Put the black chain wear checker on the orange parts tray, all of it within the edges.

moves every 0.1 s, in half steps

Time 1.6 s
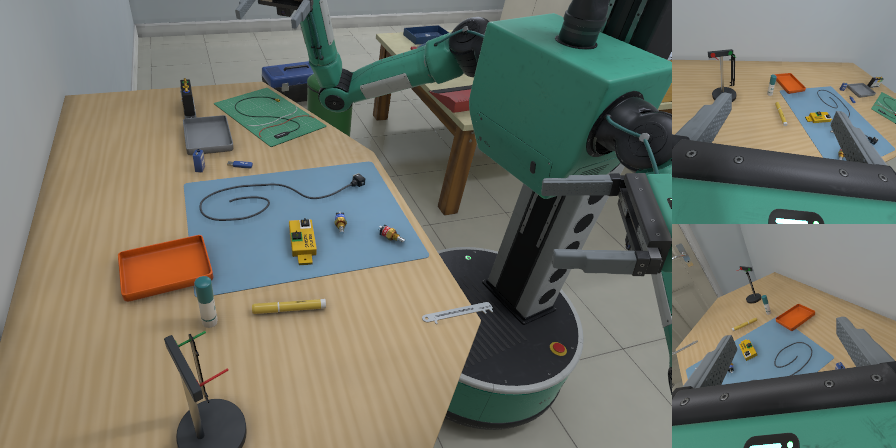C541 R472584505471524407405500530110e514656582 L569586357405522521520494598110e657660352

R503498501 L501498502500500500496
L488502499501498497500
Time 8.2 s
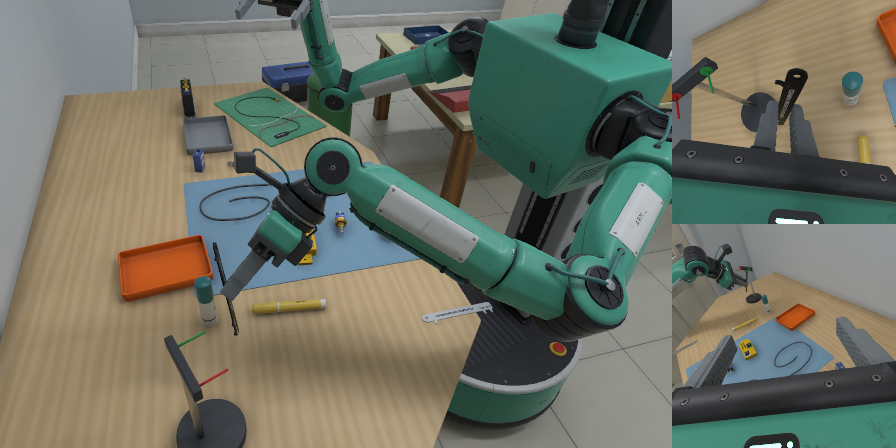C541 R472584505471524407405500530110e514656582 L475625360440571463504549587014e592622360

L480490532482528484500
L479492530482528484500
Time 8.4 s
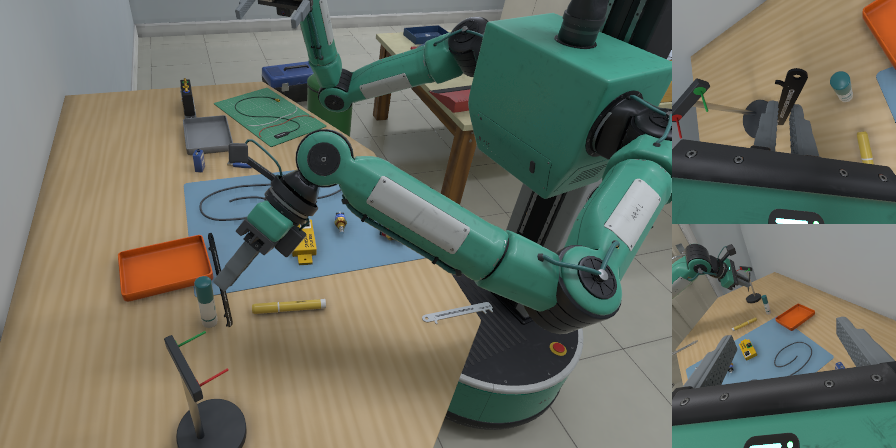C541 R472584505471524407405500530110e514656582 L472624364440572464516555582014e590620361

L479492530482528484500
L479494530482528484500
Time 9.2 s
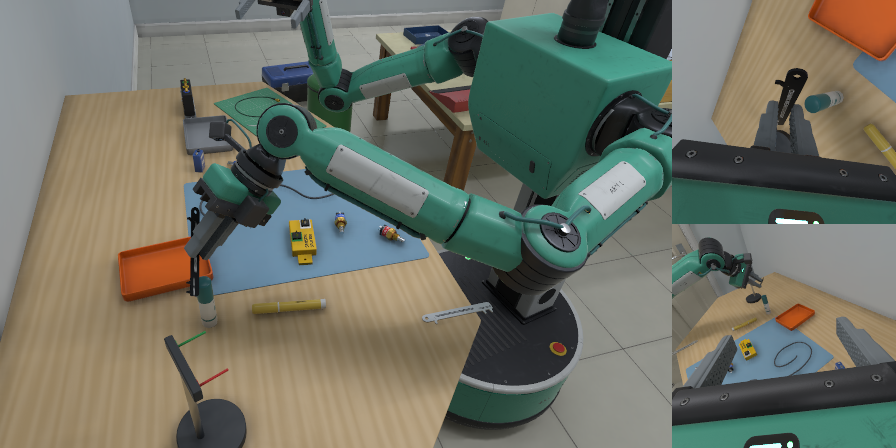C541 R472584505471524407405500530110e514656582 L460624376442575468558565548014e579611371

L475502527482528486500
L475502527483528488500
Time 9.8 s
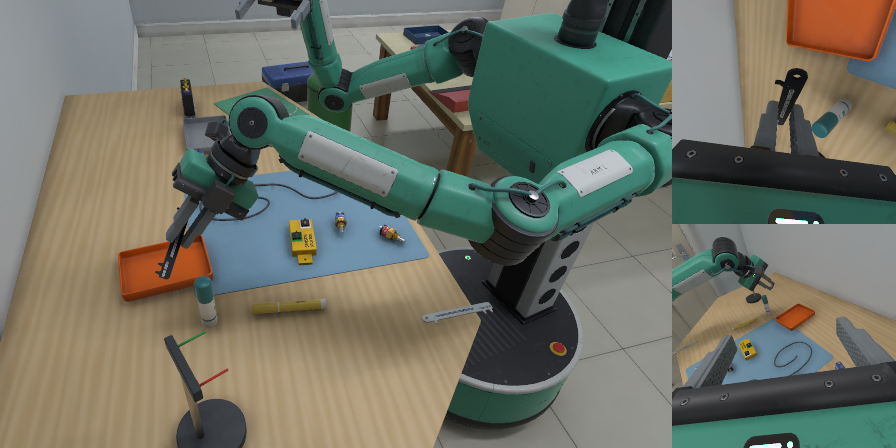C541 R472584505471524407405500530110e514656582 L451626385444577470578561512014e571606380

L477512526481530489500
L476514525481530489500
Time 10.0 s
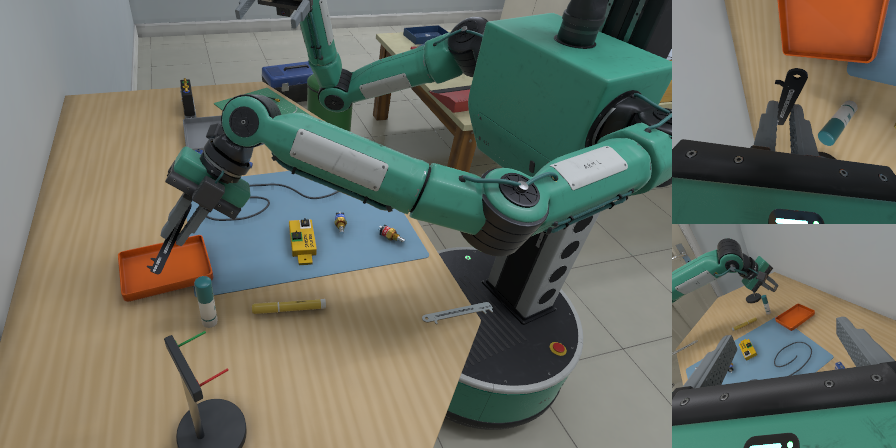C541 R472584505471524407405500530110e514656582 L448628388444578471581558499014e569606384

L475514523481530489500
L476516525481530489500
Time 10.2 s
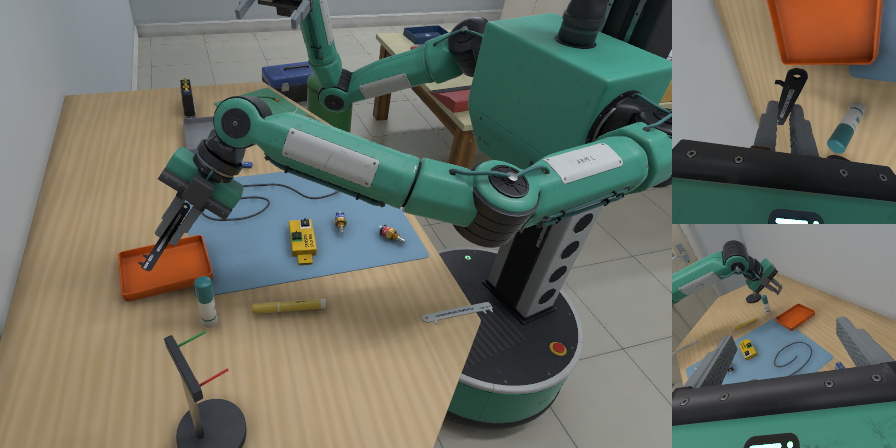C541 R472584505471524407405500530110e514656582 L445630391444578472583554485014e567605388

L478518524481530489500
L480520523480528490500
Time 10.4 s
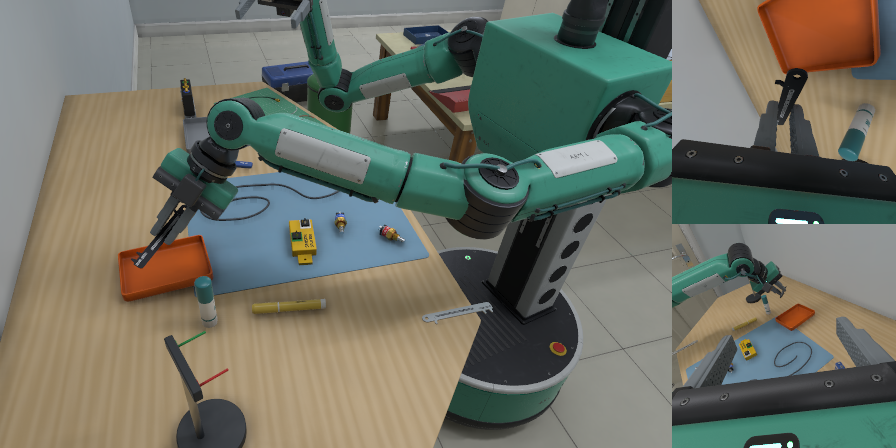C541 R472584505471524407405500530110e514656582 L442632393445579473583549473014e564605392

L480520523480530490500
L481524520481530489500
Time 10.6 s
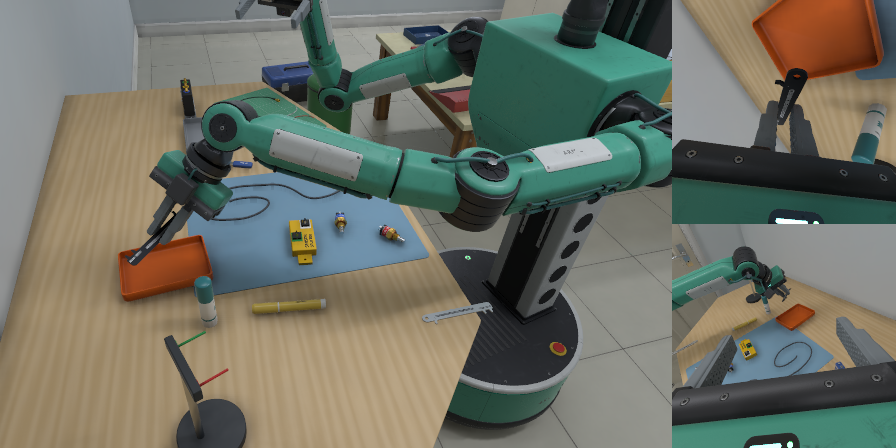C541 R472584505471524407405500530110e514656582 L440635396445579473581543460014e562605396

L483526519481530489500
L486528518480528490500
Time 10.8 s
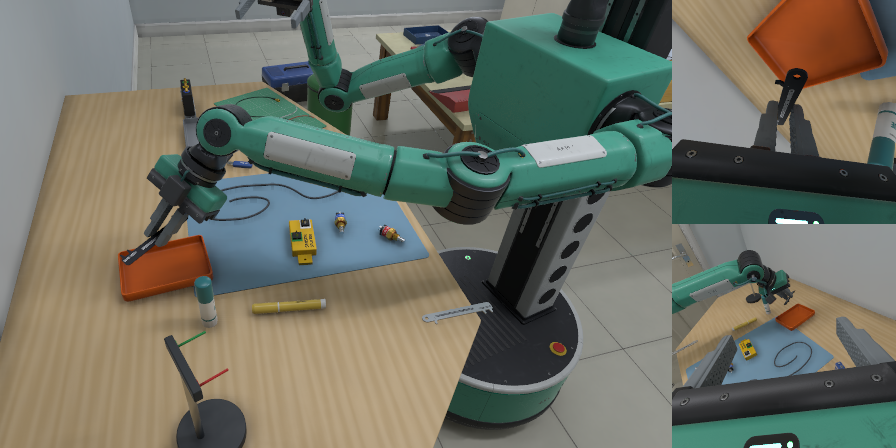C541 R472584505471524407405500530110e514656582 L438638398445579473578536448014e560605400

L488530517480530490500
L492530515482530491500
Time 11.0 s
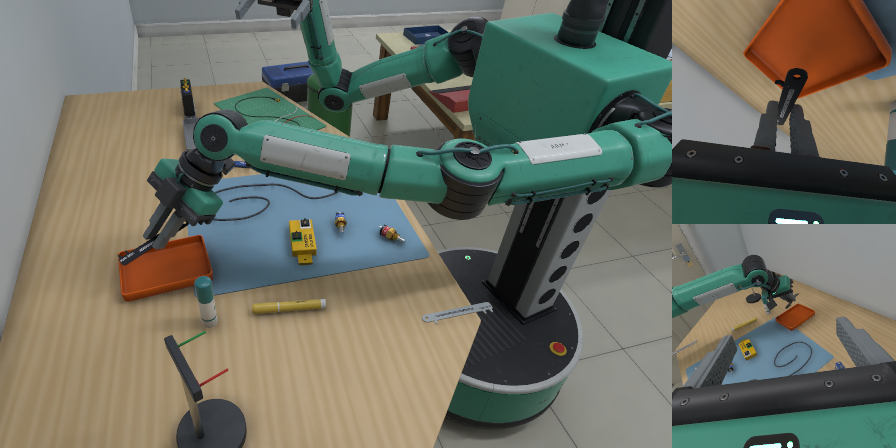C541 R472584505471524407405500530110e514656582 L436641400446580474572529437014e559606404

L493530514483526492500
L496530511487518495500
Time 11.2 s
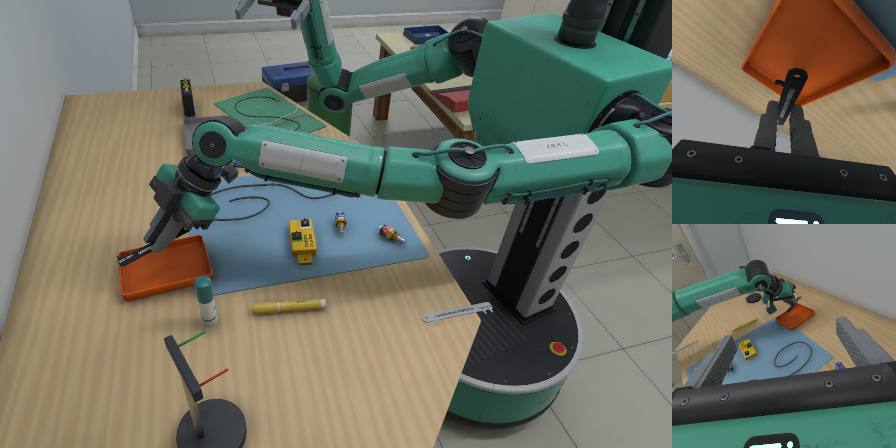C541 R472584505471524407405500530110e514656582 L435645401445580474567523429014e558608406

L497528508492510497500
L500516504
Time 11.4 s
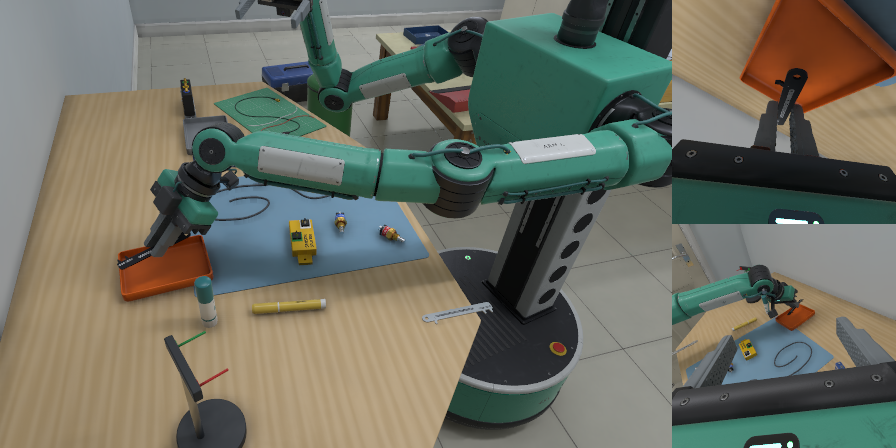C541 R472584505471524407405500530110e514656582 L434648402445580474565521427014e558609408

hold
hold
hold
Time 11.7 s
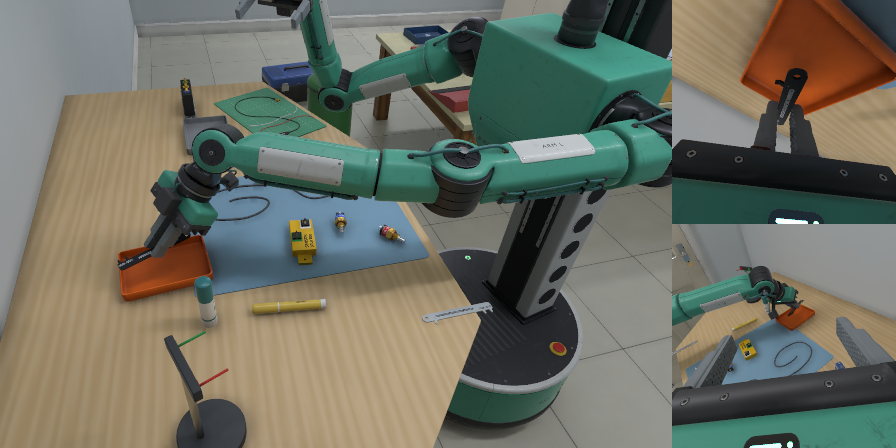C541 R472584505471524407405500530110e514656582 L434648402445579474565521427014e557609409

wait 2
L507496501
hold
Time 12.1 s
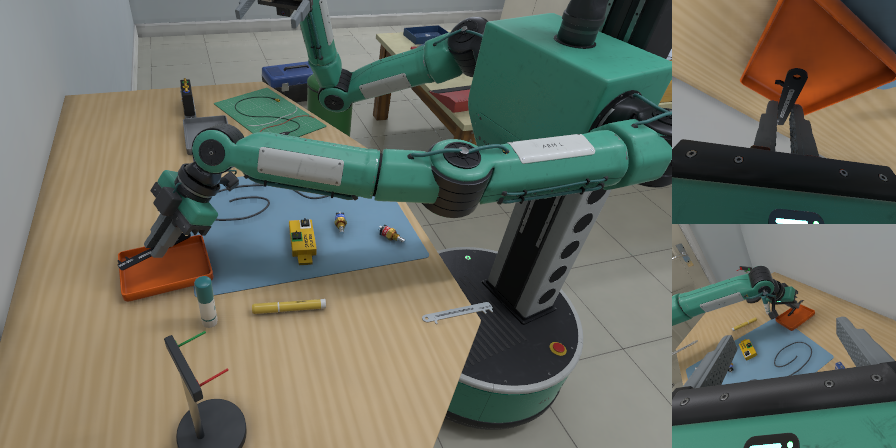C541 R472584505471524407405500530110e514656582 L434648402445579474565521427014e558610408

hold
L506498499
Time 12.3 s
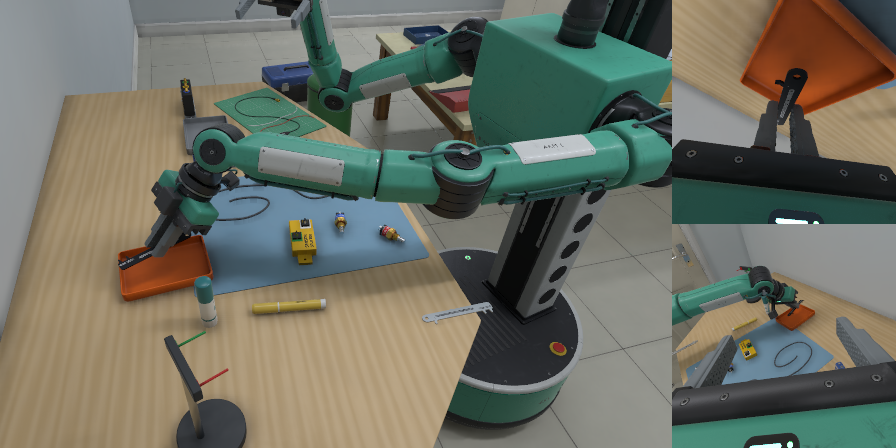C541 R472584505471524407405500530110e514656582 L434648402445579474565521427014e558610408

hold
L506500499
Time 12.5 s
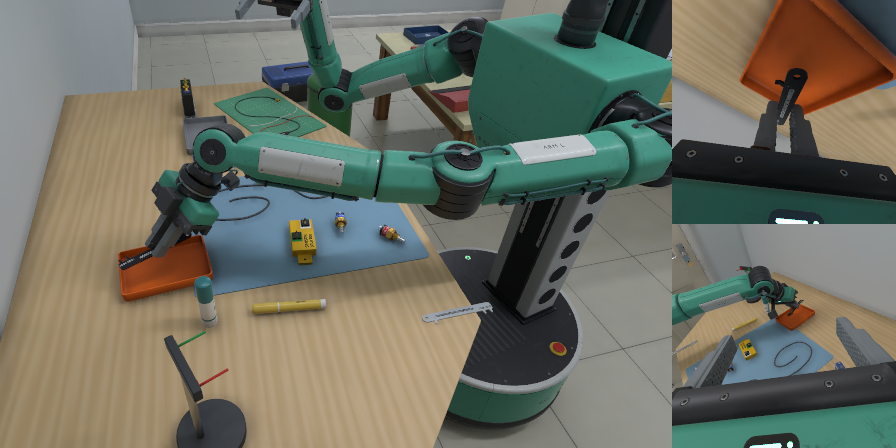C541 R472584505471524407405500530110e514656582 L434648402445579474565521427014e558610408

L512510501
L516524501501502497500
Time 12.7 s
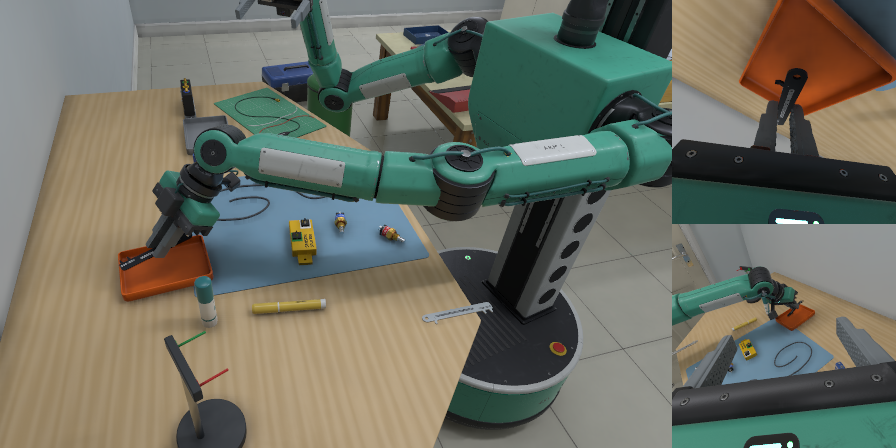C541 R472584505471524407405500530110e514656582 L435649402445579474565521427014e558610406

L515530499
L509528500
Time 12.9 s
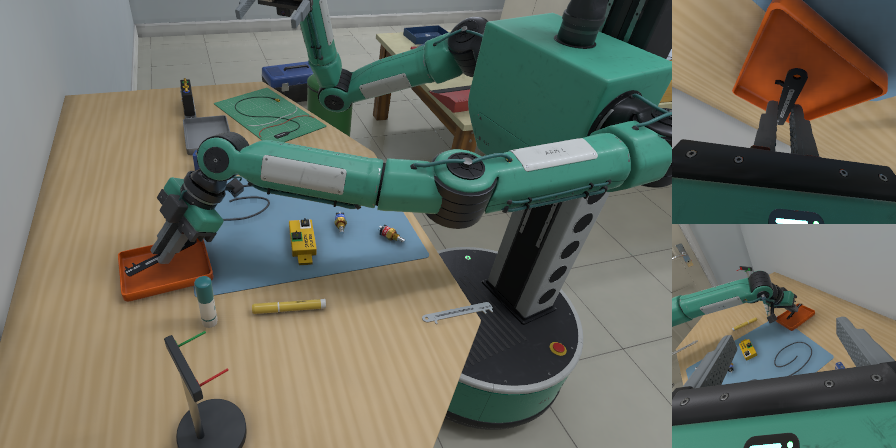C541 R472584505471524407405500530110e514656582 L436653402446580474565520427014e559612405

L505522502
L505518502
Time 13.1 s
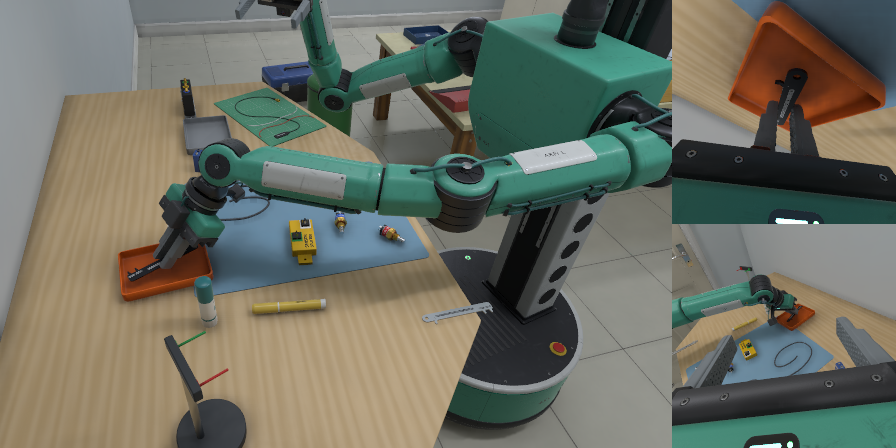C541 R472584505471524407405500530110e514656582 L436656402446580474565520427014e559614404

L504514500
L504510498
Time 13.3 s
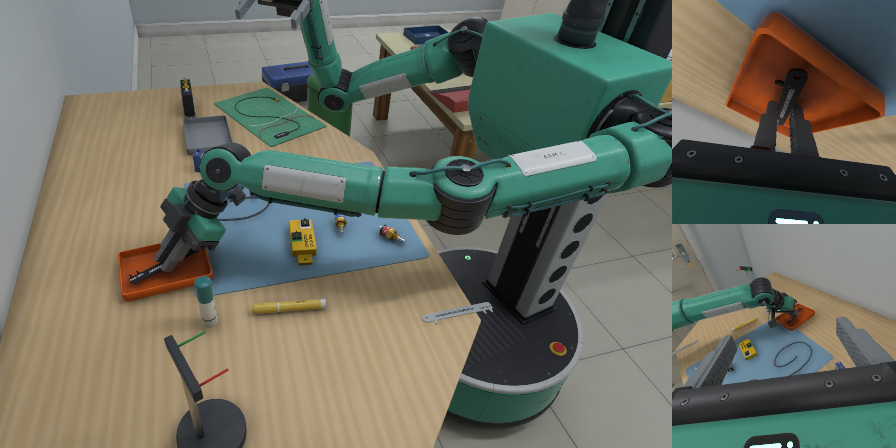C541 R472584505471524407405500530110e514656582 L436658402446580474565520427014e559615404

hold
hold
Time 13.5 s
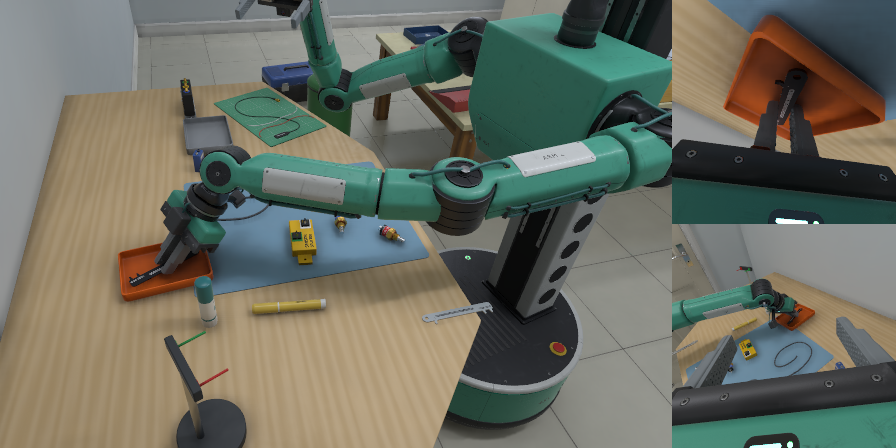C541 R472584505471524407405500530110e514656582 L436658402446580474565520427014e559615404

hold
L504498500500500500512
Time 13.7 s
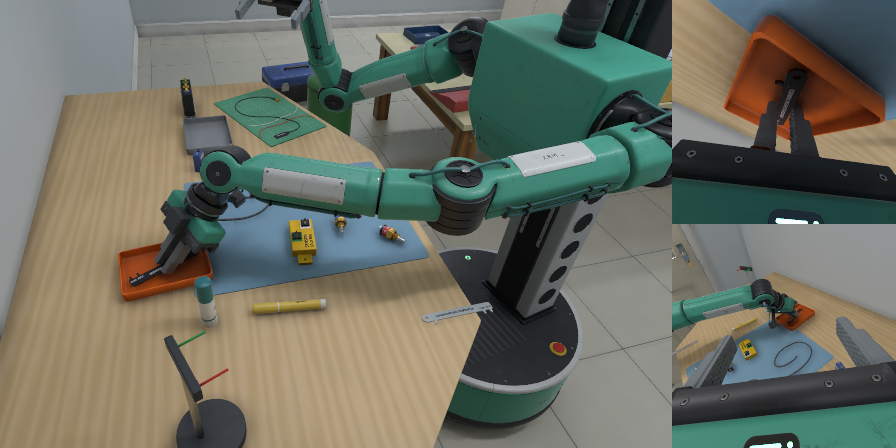C541 R472584505471524407405500530110e514656582 L436658402446580474565520427014e559615404

hold
hold
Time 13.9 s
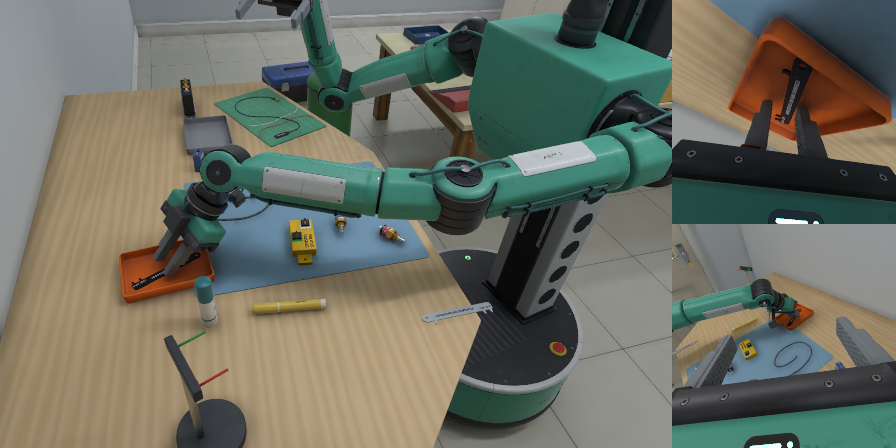C541 R472584505471524407405500530110e514656582 L436658402446580474565520427026e559615405

hold
L506488499502500499511
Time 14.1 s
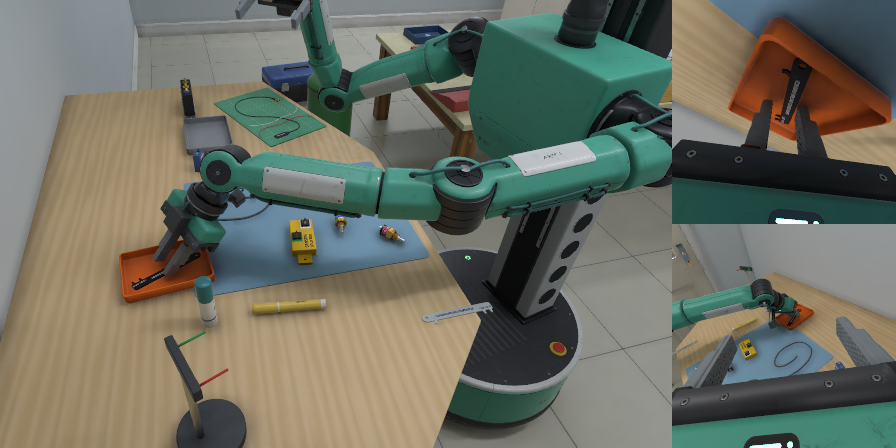C541 R472584505471524407405500530110e514656582 L436658402446580474565520427035e559615405

L507468501
L513440505501500502527e505484487
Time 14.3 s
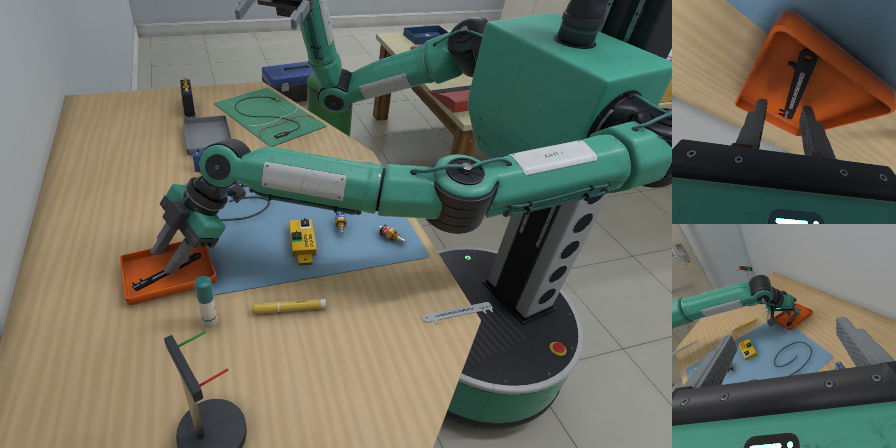C541 R472584505471524407405500530110e514656582 L437654403446581475565520427047e559613404

L527418510
L537410513500500500522
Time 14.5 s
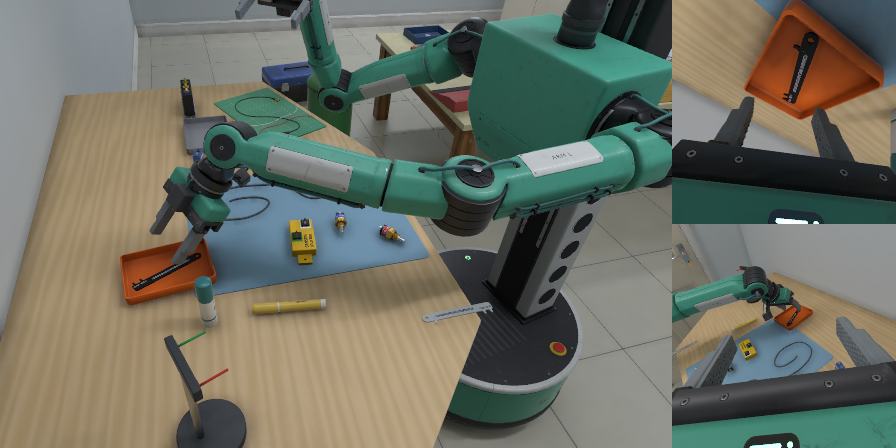C541 R472584505471524407405500530110e514656582 L440645404446580475565521427074e561611400

L541408516
L537424518
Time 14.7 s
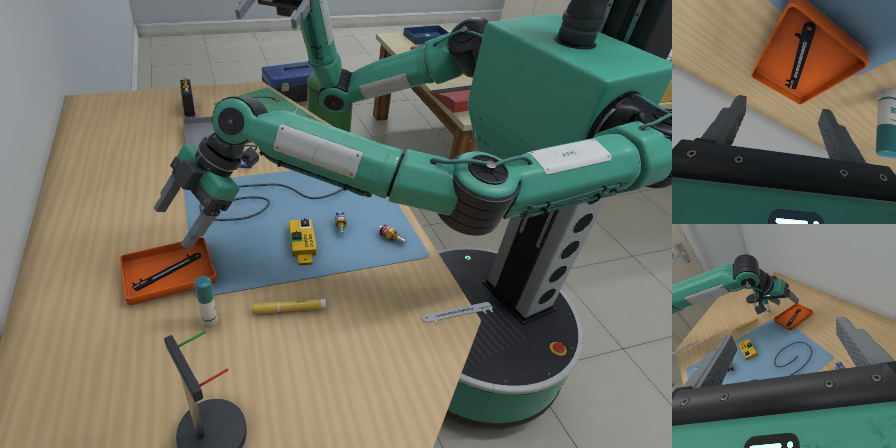C541 R472584505471524407405500530110e514656582 L444635406446580475565521427080e563606395

L531444514
L519466508
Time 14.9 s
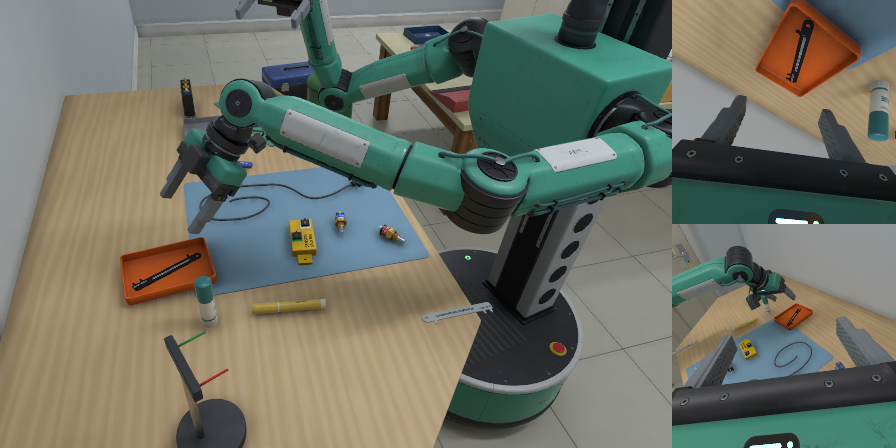C541 R472584505471524407405500530110e514656582 L447631407446580475565520427080e564604393

L510486502
hold
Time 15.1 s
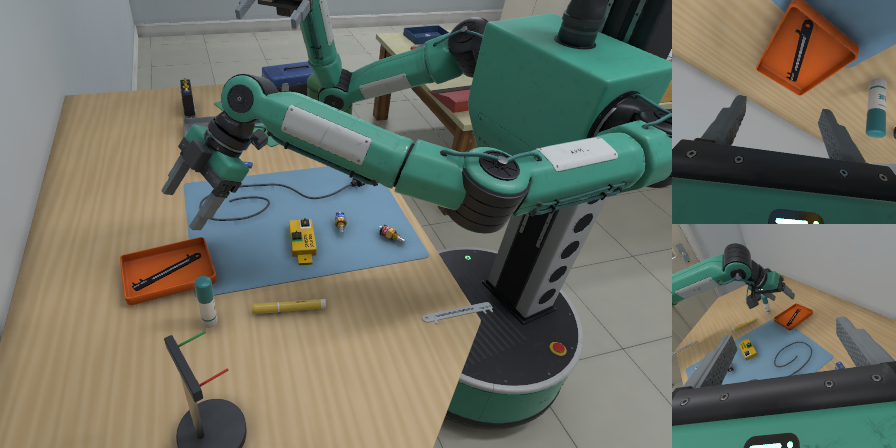C541 R472584505471524407405500530110e514656582 L447630407446580475565520427080e564603392

L504498498
hold
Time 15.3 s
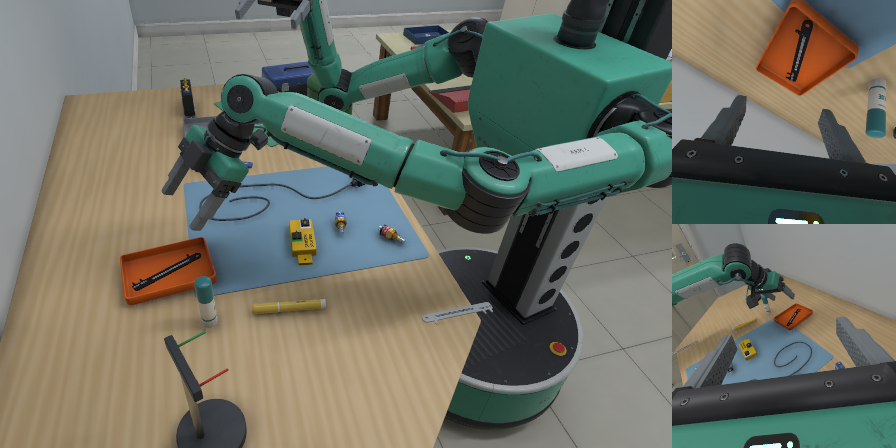C541 R472584505471524407405500530110e514656582 L447630407446580475565520427080e564603392

hold
hold
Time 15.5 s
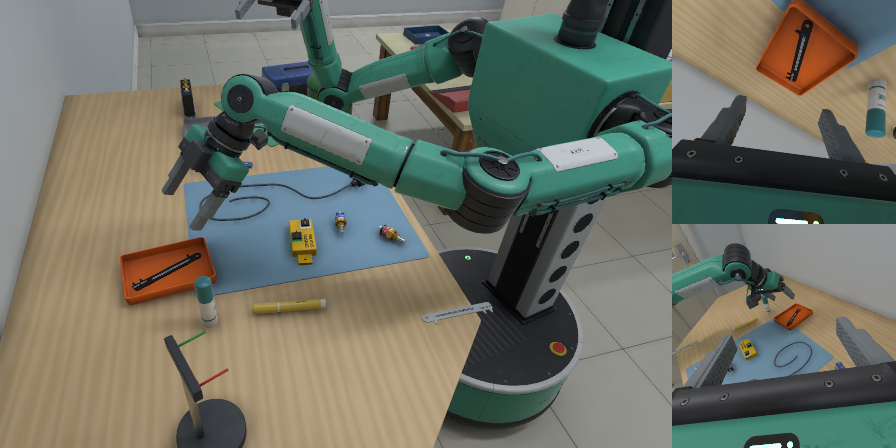C541 R472584505471524407405500530110e514656582 L447630407446580475565520427080e564603392

hold
hold
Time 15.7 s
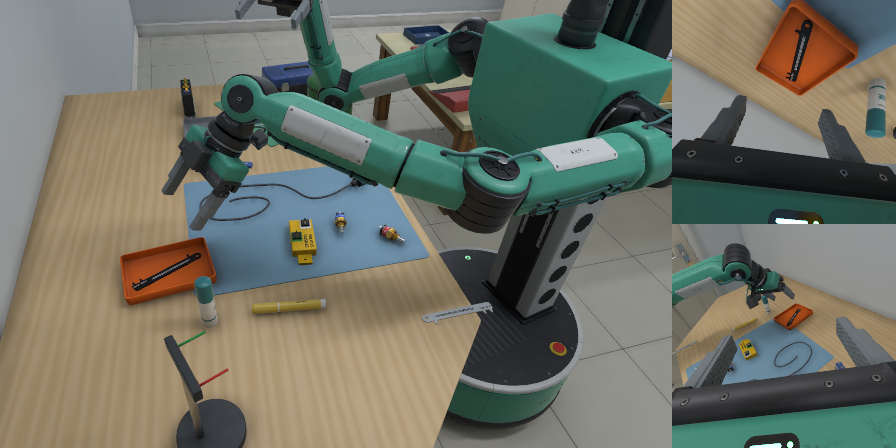C541 R472584505471524407405500530110e514656582 L447630407446580475565520427080e564603392

done
